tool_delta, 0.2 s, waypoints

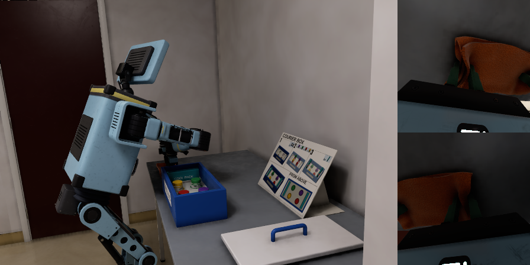R -190 573 1741, -5 99 13, 27 14 -95, 22. L -241 573 1924, 4 99 -13, 27 -14 -95, 21. Base. Camera 591, -1 19 98, 100 6 0

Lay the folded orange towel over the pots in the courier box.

R501499504498500500491 L499501504501500500493 B500500500
